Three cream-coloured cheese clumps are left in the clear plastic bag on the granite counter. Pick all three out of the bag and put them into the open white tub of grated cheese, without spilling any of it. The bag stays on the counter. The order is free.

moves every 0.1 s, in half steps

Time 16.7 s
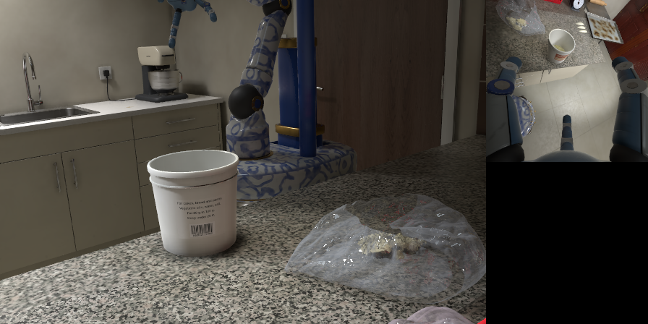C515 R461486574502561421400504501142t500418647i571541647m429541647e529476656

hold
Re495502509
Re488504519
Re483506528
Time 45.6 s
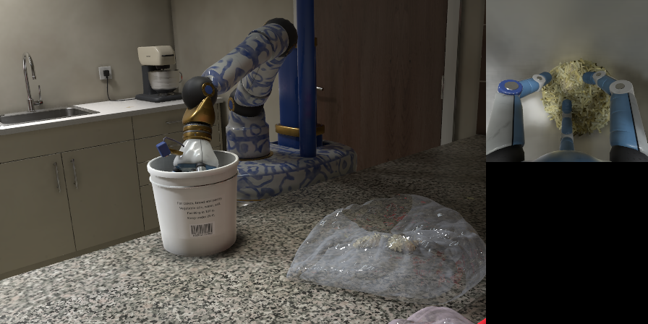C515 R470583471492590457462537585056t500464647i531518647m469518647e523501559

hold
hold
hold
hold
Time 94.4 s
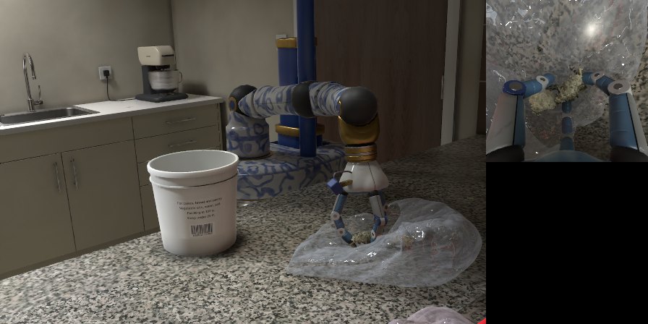C515 R554596463505599488478512597049t500470647i529517647m470517647e541539551

Rm505498500
Rt500503499i495497499m504498499
R500498500t500507498i491495497m509496497
R500492498t500499500i497499499m504499499
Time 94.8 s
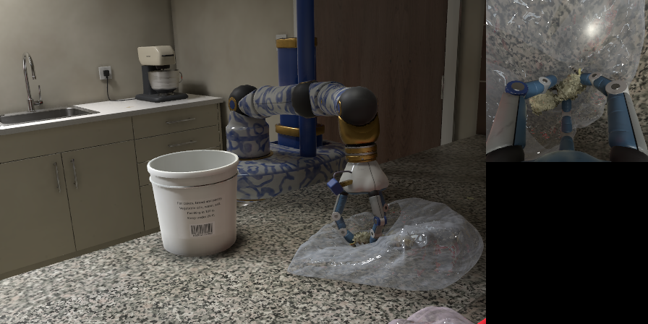C515 R555596463505599489478512597040t500475646i526514646m474514646e541539551

R500486498t500498501i498500500
R500482498t500496501i499501500
R502478496m503500500
R502474496i497500499
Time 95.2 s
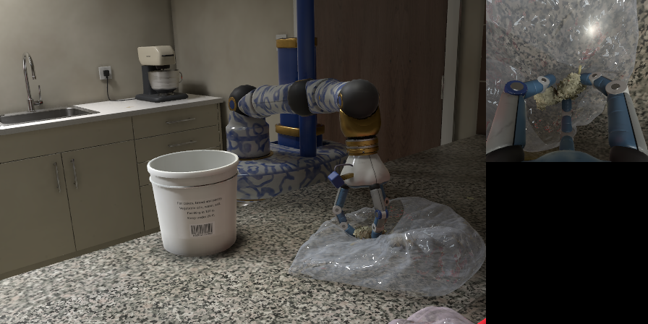C515 R555592462504599488478512597044t500471647i527515647m474515647e538538550

R498476496i496500500
R500484498
R500492500
Ri496499499m504500500
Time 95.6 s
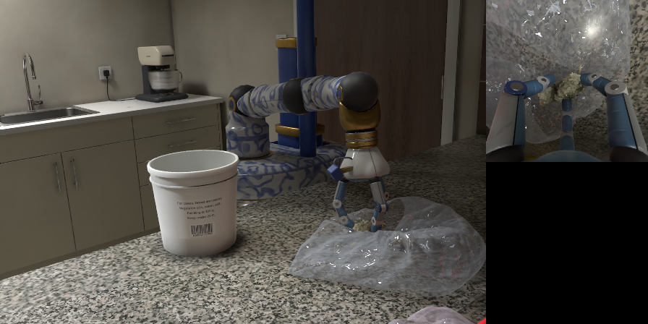C515 R555589462505599489478512597043t500471647i526515647m474515647e535537549

hold
hold
Rm504499499
Ri497499499
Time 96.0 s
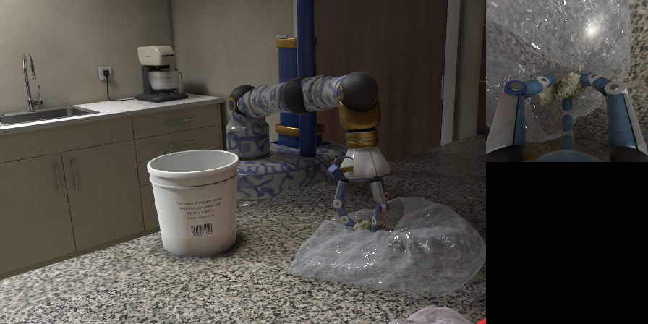C515 R555589462505599488478512597042t500471647i525515647m475515647e535537549

hold
hold
Ri497499499
Rm503499499
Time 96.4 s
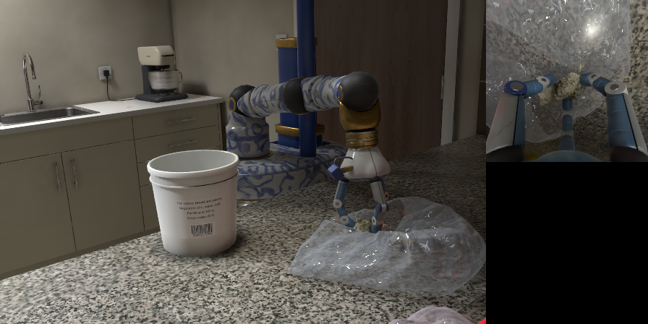C515 R555589462505599488478512597042t500471647i525514647m475515647e535537549

Rm503499498
hold
hold
Ri498500499m501500499
